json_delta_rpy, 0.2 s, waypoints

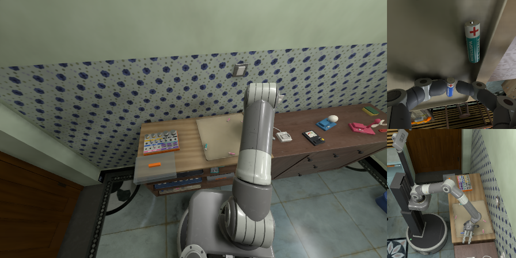R 562 -242 864, -38 -25 -89, 21 -96 18, 14, tips 0 -20 158, 30 124 157, 0 17 160, -30 122 159. Base. Camera 16 162 1652, 62 4 -78, 7 -100 0

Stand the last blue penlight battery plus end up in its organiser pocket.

{"arm": {"position": {"x": 0.0, "y": 0.1, "z": 0.0}, "grip": 0.02, "thumb": {"thumb_x": 0.0, "thumb_y": 4.4, "thumb_z": 0.0}, "index": {"index_x": 0.0, "index_y": 0.1, "index_z": -0.1}, "middle": {"middle_x": 0.0, "middle_y": -5.8, "middle_z": 0.0}, "ring": {"ring_x": 0.0, "ring_y": 2.0, "ring_z": -2.0}}, "base": {"forward": 0.1, "left": 0.0, "turn_left": 0.0}}
